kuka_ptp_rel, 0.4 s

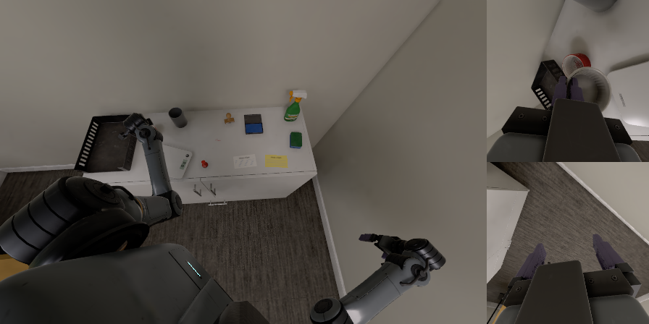R joints 21 8 21 72 -6 -94 -16, 524 -430 72, 0 0 -100, 0 -100 0, 94. L joints 3 4 61 99 29 -64 -109, 235 746 151, 12 61 -78, -25 -74 -62, 11. Torso joints 570. Camera 203 38 858, 29 25 -92, 66 -75 0

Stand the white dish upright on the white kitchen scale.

L: PTP_REL {A1 5.52, A2 -2.92, A3 8.64, A4 2.46, A5 -1.06, A6 -8.40, A7 3.40}
L: GRIP(0.0)
